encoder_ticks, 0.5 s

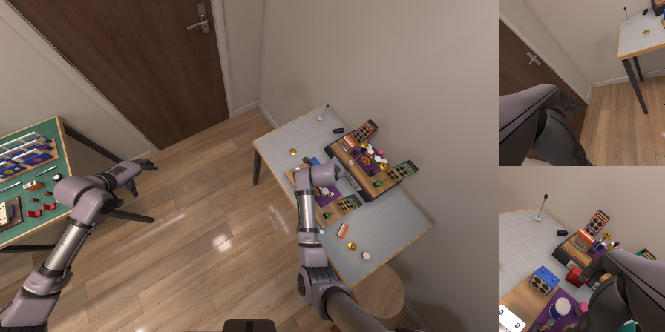R joints 5 -6 91 -36 -74 57, 481 -315 943, 1 0 -100, 58 -81 0, 76, tips 15 2 125, 25 92 126, 5 93 125, -11 40 66, -27 38 59. L joints -15 50 120 47 -58 1, 420 393 1031, 0 0 -100, -93 37 0, 96, tips 15 12 123, 26 -105 124, 5 -106 125, -16 -106 122, -40 -102 103. Torso joints 780. Base. Head 0 69. Camera 216 0 1707, 36 0 -93, 0 -100 0
2105,1982,3083,1636,1204,2698,76,15,2,125,25,92,126,5,93,125,-11,40,66,-27,38,59,1873,2615,3414,2586,1389,2056,96,15,12,123,26,-105,124,5,-106,125,-16,-106,122,-40,-102,103,780,0,0,2048,2049,2830

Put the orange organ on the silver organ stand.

1847,2063,3356,1762,1241,2588,78,15,0,125,25,92,126,5,94,125,-12,40,65,-27,38,59,1874,2613,3414,2584,1389,2056,96,15,12,123,26,-105,124,5,-106,125,-16,-106,122,-40,-102,103,780,0,0,2048,2050,2830
